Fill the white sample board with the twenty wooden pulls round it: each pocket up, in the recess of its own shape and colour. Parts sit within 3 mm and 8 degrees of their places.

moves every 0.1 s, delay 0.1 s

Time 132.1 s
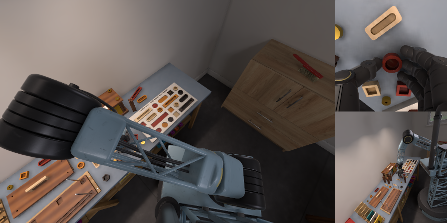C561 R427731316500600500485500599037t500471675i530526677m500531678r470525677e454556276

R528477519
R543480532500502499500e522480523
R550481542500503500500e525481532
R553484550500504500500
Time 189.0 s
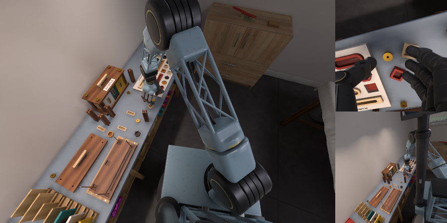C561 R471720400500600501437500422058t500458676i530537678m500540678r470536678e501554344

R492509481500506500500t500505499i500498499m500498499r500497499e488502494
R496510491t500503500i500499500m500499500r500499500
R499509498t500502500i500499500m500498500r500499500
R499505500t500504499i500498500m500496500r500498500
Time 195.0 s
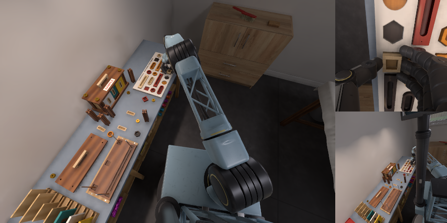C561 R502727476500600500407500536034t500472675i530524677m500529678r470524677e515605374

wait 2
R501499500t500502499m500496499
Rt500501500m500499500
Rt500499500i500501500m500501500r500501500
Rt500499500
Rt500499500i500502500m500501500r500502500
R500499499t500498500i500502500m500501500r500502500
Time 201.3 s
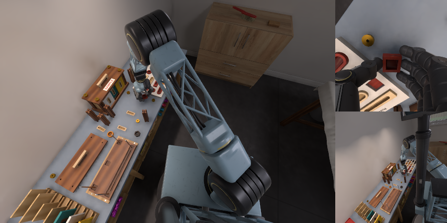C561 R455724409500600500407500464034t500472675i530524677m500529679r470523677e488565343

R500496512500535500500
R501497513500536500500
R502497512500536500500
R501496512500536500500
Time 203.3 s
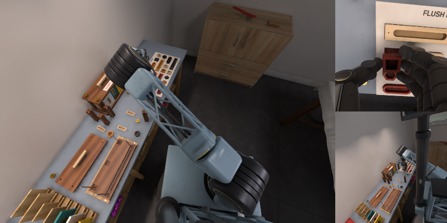C561 R456722432500600500533500594034t500472675i530523677m500529678r470523677e467587337

hold
hold
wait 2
R500502501
R499505501500501500500
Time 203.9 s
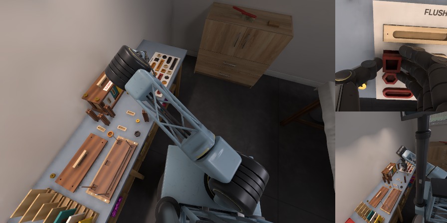C561 R456725432500600500534500594034t500472675i530523677m500529678r470523677e467588338

R499506501
R499505500t500504499m500492498
hold
R501501500
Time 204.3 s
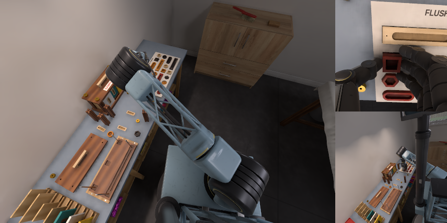C561 R456727432500600500535500594034t500472675i530523677m500529678r470523677e467590338

hold
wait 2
Rt500502500m500496499
R500499500500500501500t500501500m500499500
Rt500499500i500501500m500501500r500501500
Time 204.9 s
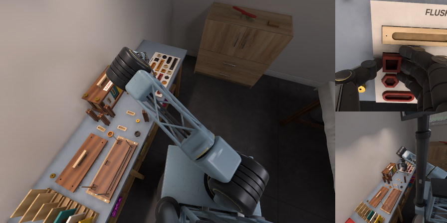C561 R456727432500600500535500594034t500472675i530523677m500529678r470523677e467590338

R500500500500500500500m500501500
Rt500499500i500502500m500501500r500502500
Rt500498500i500502500m500501500r500502500
R501499500t500496500i500505500m500504500r500505500
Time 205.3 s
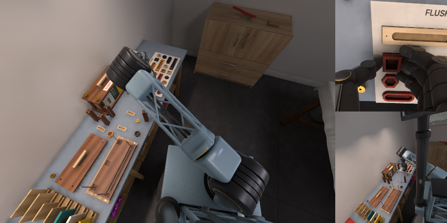C561 R455727432500600500535500594037t500470675i530524677m500531679r470524677e467590338

Ri500504500r500504500
R500499500i500505500m500502499r500506500
hold
Ri500502501
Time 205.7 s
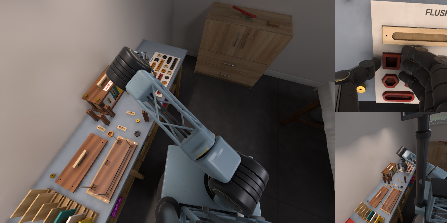C561 R456727432500600500535500594043t500467676i530529677m500534679r470529677e467590338

Rt500499500i500502501m500499500r500502501
Re509493507
Re516489512
Ri500501500e520487515
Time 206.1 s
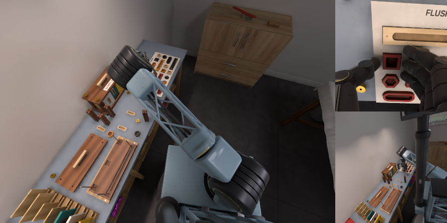C561 R456727432500600500535500594043t500466676i530532678m500533678r470532678e468590339

Re520489514
Re520489514
Re520491514
Re521490513
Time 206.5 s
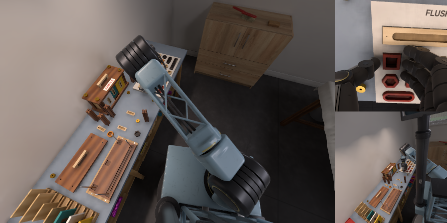C561 R456727432500600500535500594043t500466676i530532678m500532678r470532678e476585345

Re521492513
Re520494513
Re520495513
R500498500t500498500i500502500m500502500r500502500e518495511
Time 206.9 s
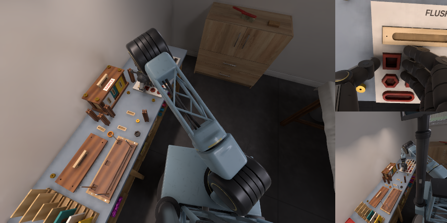C561 R456727432500600501535499594043t500466676i530532678m500532678r470532678e484581350

R500489499499501500500t500497500i500503500r500503500e515490505
R498480495499502500500e506485497
R492475485500507500500
R484476471500512500500m500501500
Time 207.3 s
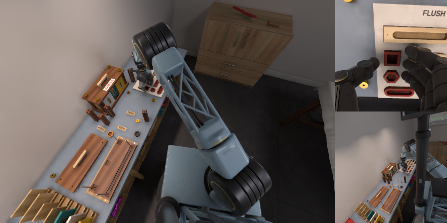C561 R455722431500600500537500593047t500464676i530535678m500534678r470535678e489578352

R475476455500519500500
R470474446500523500500
R466472440500526500500
R466471439499527500500
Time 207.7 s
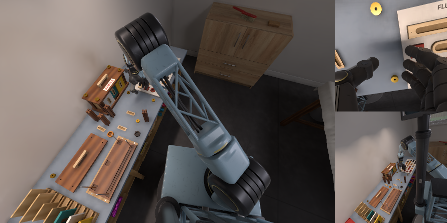C561 R445712413499600501561500580048t500463676i530535678m500535678r470535678e483565339

R466472439499527500500
R466472440499526500500
R466472439499526499500
R466472439499527499500
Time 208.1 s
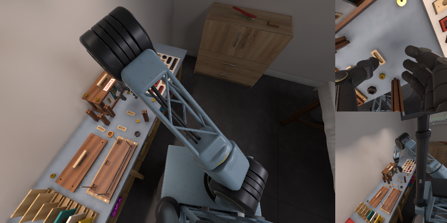C561 R432701389499600500585501552048t500463676i530535678m500535678r470535678e474553318

R466473438499527499500
R466475439499527500500
R465479438500527500500
R465485437499527500500
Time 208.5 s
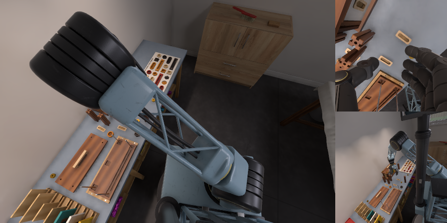C561 R418691364499600500599501516048t500463676i530535678m500535678r470535678e468545295

R465493439499526500500e484500447
R469504445499524500500e483507454
R477521458500518499500e481515469
R485536472500513499500e480521486
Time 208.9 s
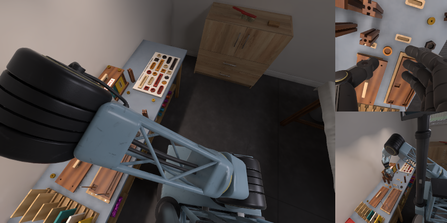C561 R406689341499600500598501481048t500463676i530535678m500535678r470535678e463544275

R492554485500507500500e476531500
R495564490499504501500
R497561494500502501500
R498549497500502501500
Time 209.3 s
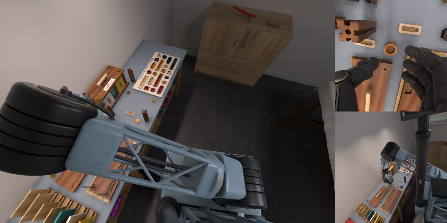C561 R402711334500600500596500472048t500463676i530535678m500535678r470535678e453555272

R499534499
R500523499
R501511501
hold
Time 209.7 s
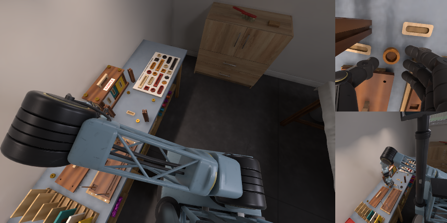C561 R402724333500600500595500470048t500463676i530535678m500535678r470535678e448565275

hold
hold
hold
R500503500
R500507500
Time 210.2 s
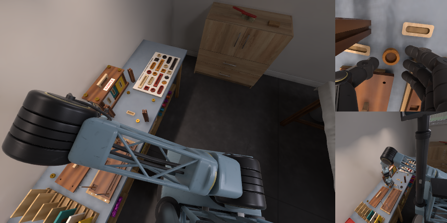C561 R402724333499600500596500470048t500463676i530535678m500535678r470535678e448565276

R500511500
R500512500
R501512500
R501511500
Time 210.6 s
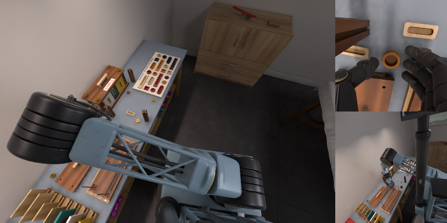C561 R402728333500600500596500470048t500463676i530535678m500535678r470535678e446568277

R500508500
R500505500
hold
hold
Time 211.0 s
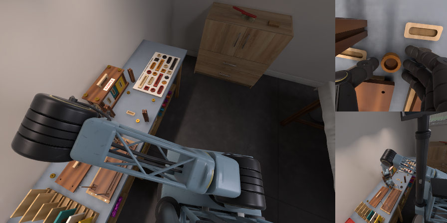C561 R402732333500600500596500470048t500463676i530535678m500535678r470535678e445570278

hold
Rt500501500i500498500m500498500r500498500
Rt500504500i500495500m500495500r500495500
hold
Rt500504500i500495500m500495500r500495500
Rt500504500i500495500m500495500r500495500
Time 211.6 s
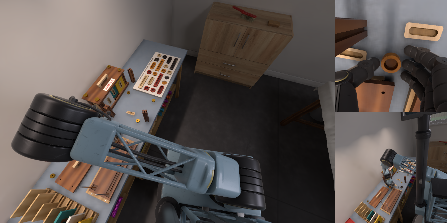C561 R402732333500600500596500470043t500465676i530532678m500531678r470532678e445570278

Rt500504500i500495500r500495500
Rt500501500i500500499m500499500r500499500
Rt500504499i500500499m500498499r500499499
R500498500t500506498i500500499m500497498r500499499
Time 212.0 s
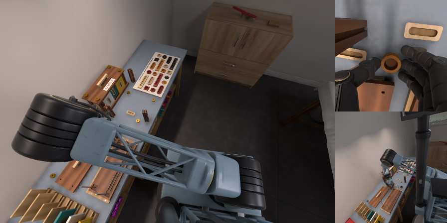C561 R402732333500600500596500470039t500467676i530527678m500530679r470527678e445570278

R500487500i500499500m500496499
R500472500t500506499i500498500m500494499r500498500
R501453502500499499500
R503440503500498499500t500504499
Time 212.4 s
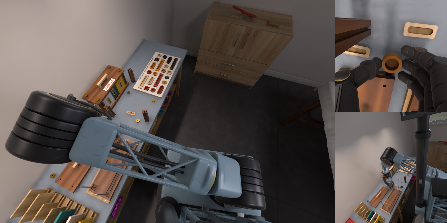C561 R402725333499600500596501471038t500470675i530527677m500531678r470526677e447567277

R503431507500496500500t500504499i500498500m500492498r500499500
R505429510500495500500r500499500
R509439517500491499500
R514454525500487499500
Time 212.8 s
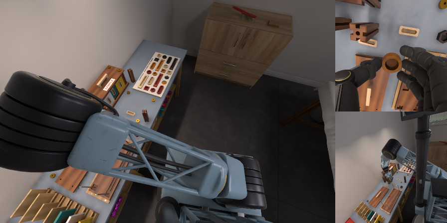C561 R403698337499600500597501476037t500470675i530525677m500531678r470525677e456551272

R522476540500480499500
R530492552500474499500
R536508559500470500500e512502550
R538516560500469500500
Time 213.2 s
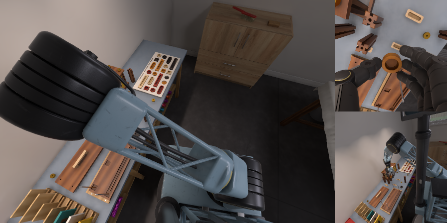C561 R412689353500600500600500506037t500470675i530524677m500531678r470524677e464543281

R540521560500468500500
R540522559500469500500
R542522558500472500500
R542520556500476500500
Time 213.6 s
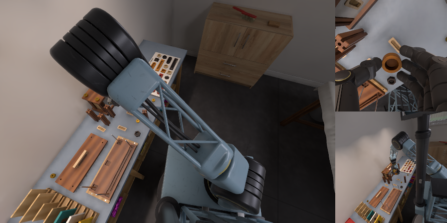C561 R428698377500600500588500547037t500470675i530524677m500531678r470524677e470547304

R543518556500484500500
R545518556500492501500
R547517556501497501500
R548517555
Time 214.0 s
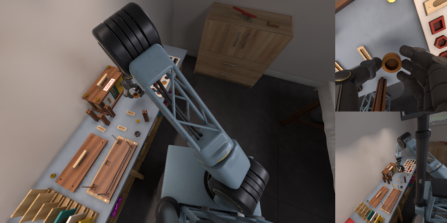C561 R445706400500600499577500564037t500470675i530524677m500531678r470524677e478554324

R549516554
R550517553
R551517553
R551516552
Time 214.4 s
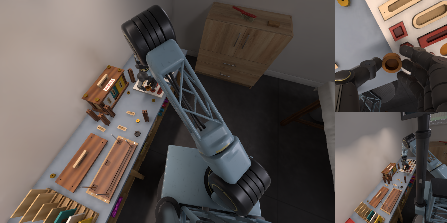C561 R464713422500600500577500564037t500470675i530524677m500531678r470524677e487562340

R551516550
R550516547
R544515539
R534514529
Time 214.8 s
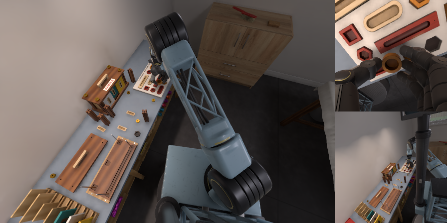C561 R484719442500600499577501564037t500470675i530524677m500531678r470524677e499572355

R520514516
R509514507
R502510502
R500504500
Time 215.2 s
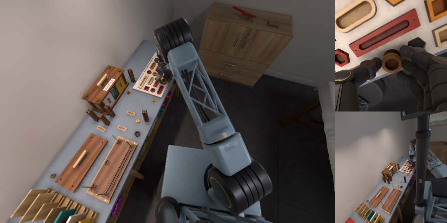C561 R491725448500600500577501564037t500470675i530524677m500531678r470524677e505579362

hold
hold
hold
R500502501
R500504501
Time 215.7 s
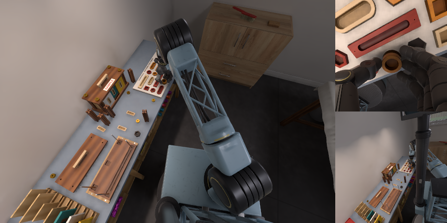C561 R491725448500600500577500564037t500470675i530524677m500531678r470524677e504580362

R501506501
R501504500
R500502500
hold
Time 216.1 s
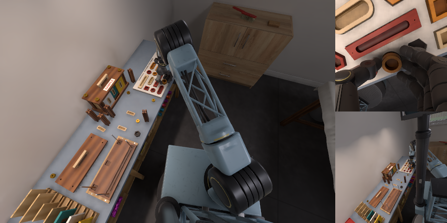C561 R491727449500600500577500564037t500470675i530524677m500531678r470524677e504581362

R500500500
hold
hold
Rt500502500m500496499
Rt500499500m500499500
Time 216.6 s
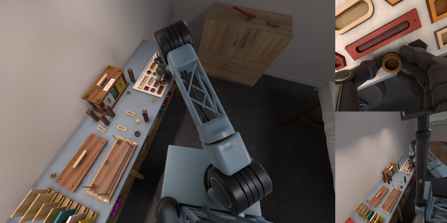C561 R491727449500600500577500564037t500470675i530524677m500531678r470524677e504582363

Ri500501500m500501500r500501500
hold
Rt500499500i500502500m500501500r500502500
Ri500502500m500501500r500502500
Rt500495500i500506500m500505500r500506500
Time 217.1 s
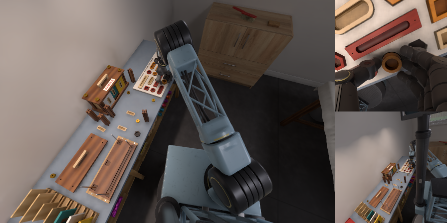C561 R491727449500600500577500564041t500468675i530526677m500532679r470525677e504582362

Rt500495500i500508500r500508500
Ri500507500m500503499
Ri500505501m500499499r500505500
hold
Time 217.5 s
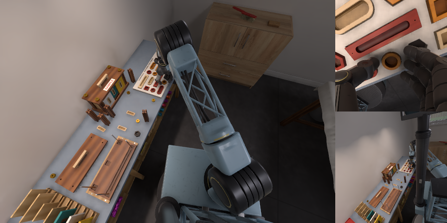C561 R491727449500600500577500564049t500464676i530533677m500536678r470533678e504582362

R500494499t500499500i500502501m500499500r500502500
R500484498m500501500
R497476490500498500500m500501500
R491474476500496500500
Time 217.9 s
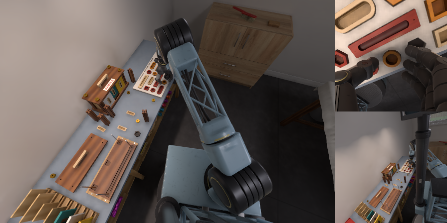C561 R491724448500600500577500564049t500463676i530535678m500535678r470535678e504579362

R484474460500493500500
R479471447499490499500e486456466
R477469441499488499500e486454462
R475469438499487499500
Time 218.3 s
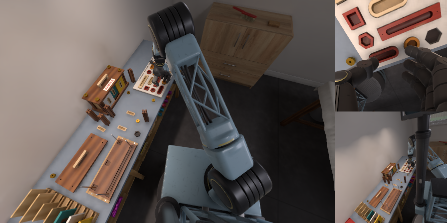C561 R485713431500600500569500572050t500463676i530535678m500536678r470535678e502564352

R476469438499487500500
R476469438499486500500
R476468438499485500500
R475468438499485499500
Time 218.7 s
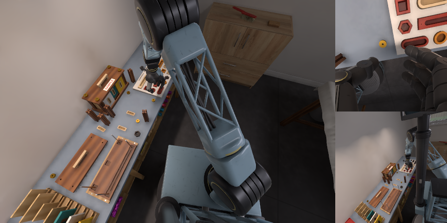C561 R476700407500600501554500584050t500463676i530535678m500536678r470535678e499546336

R475469438499485499500
R475470438499484500500
R475475437499482500500
R474482435499481500500
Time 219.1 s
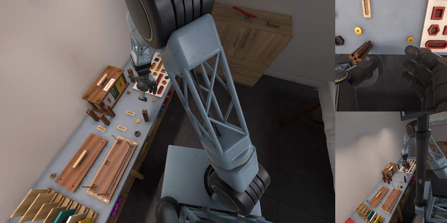C561 R466688382500600501535499594050t500463676i530535678m500536678r470535678e500531318

R473489433499479499500
R472493433499477499500
R474500435499476500500
R476510440499476500500
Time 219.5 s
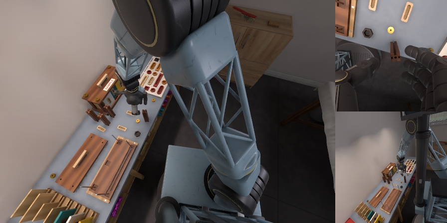C561 R456684355500600501506499600050t500463676i530535678m500536678r470535678e501523303

R481525451499478500500
R485541465499482500500
R491555478499488500500
R495565489499493500500
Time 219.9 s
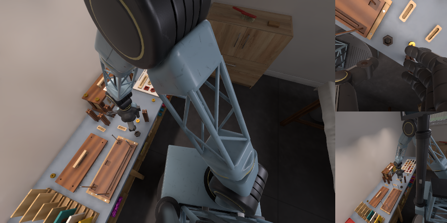C561 R449695337500600500477500597050t500463676i530535678m500536678r470535678e495524300

R498563495500496500500
R500554498500498501500
R501539499
R501527500
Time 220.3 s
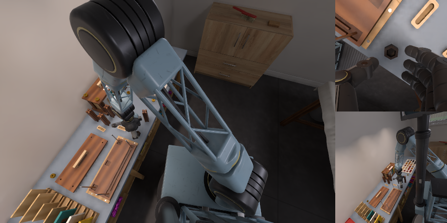C561 R448719335501600500472500596050t500463676i530535678m500536678r470535678e481540309

R500516501
hold
hold
R501499500
